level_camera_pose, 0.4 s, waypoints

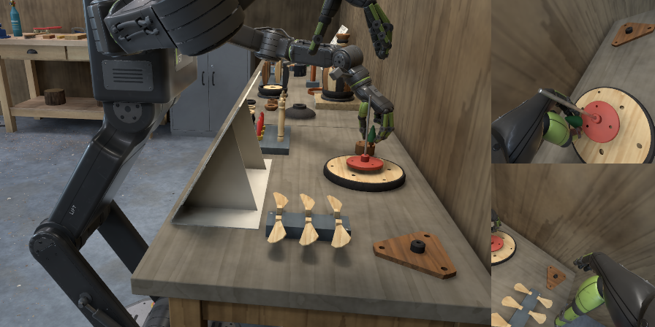R 179 89 788, 0 100 0, 99 0 -12, 96, tips 15 -12 123, 21 106 124, 4 106 125, -13 107 122, -28 104 102. L 349 358 1132, -2 100 0, -79 -2 62, 19, tips 15 -29 124, 24 -62 126, 7 -62 125, -10 -41 61, -21 -40 55. Base. Camera 464, 0 36 93, 100 -1 0
R545522447500600500599500488096t500500500i500500500m500500500r500500500l500500500 L587589533498600500421498562019t500500500i500500500m500500500r500500500l500500500 B500500500

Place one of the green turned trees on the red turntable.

L587592533499600500420499560004t502494499i500503499m500503499r500500499
